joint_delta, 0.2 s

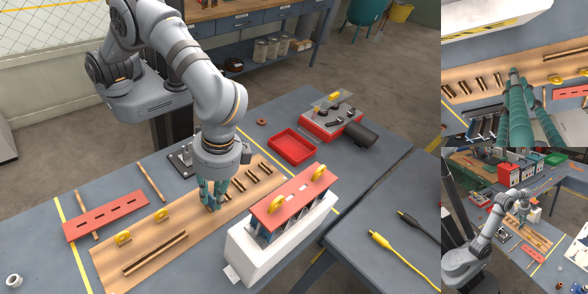R joints -63 -34 42 75 -21 75 -44, 79 576 57, 0 -1 -100, 86 50 0, 26. Torso joints 720. Base. Camera 304 847 595, -46 -53 -71, -79 61 6

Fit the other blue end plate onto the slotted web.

R502498501503502495501474 B500500500
